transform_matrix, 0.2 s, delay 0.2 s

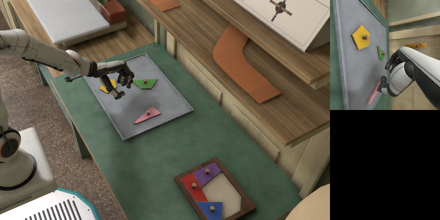R 592 145 878, 40 -53 -75, 81 59 1, 16, tips 24 40 154, 24 93 156, 9 61 105, -14 57 93, -31 56 84. Camera 197 -930 1980, 32 60 -73, 88 -47 0
matrix: -0.436 0.808 0.396 0.592 0.606 0.589 -0.535 0.145 -0.665 0.007 -0.746 0.878; gripper: 0.016; thumb: 0.024 0.040 0.154; index: 0.024 0.093 0.156; middle: 0.009 0.061 0.105; ring: -0.014 0.057 0.093; little: -0.031 0.056 0.084

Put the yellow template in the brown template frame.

matrix: -0.425 0.820 0.384 0.572 0.618 0.573 -0.539 0.237 -0.662 0.008 -0.750 0.875; middle: 0.008 0.062 0.105; little: -0.030 0.056 0.084
